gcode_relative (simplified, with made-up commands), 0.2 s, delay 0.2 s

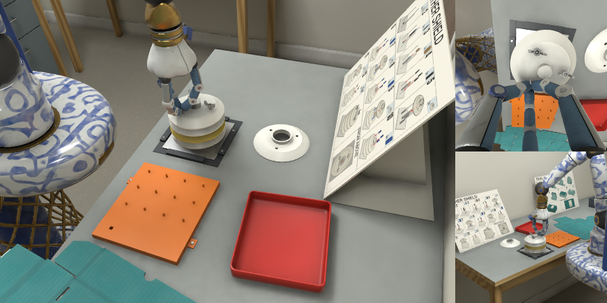R 381 118 104, 1 -1 -100, 91 -42 1, 4, tips 0 -8 145, 8 5 145, -12 3 146. Base. Camera 729 -473 614, -28 67 -69, 94 34 -6

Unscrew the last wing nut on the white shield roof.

G91 G1 X0.6 Y-0.1 Z0.0 A0.1 B-0.2 C25.8 S0.0
